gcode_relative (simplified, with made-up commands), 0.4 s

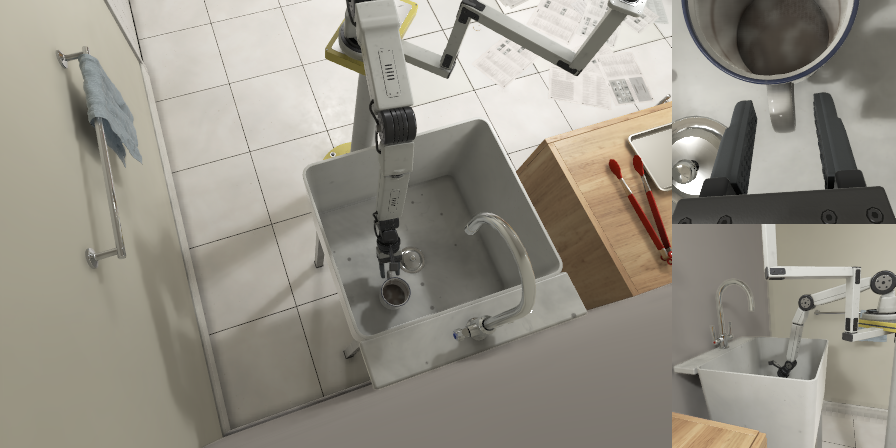R 528 324 614, 48 38 -79, 62 -79 0, 36. Camera 918 296 1943, -32 -13 -94, -45 89 3

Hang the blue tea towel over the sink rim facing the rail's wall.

G91 G1 X-6.1 Y-20.5 Z81.8 A0.0 B0.0 C-1.5 S35.6
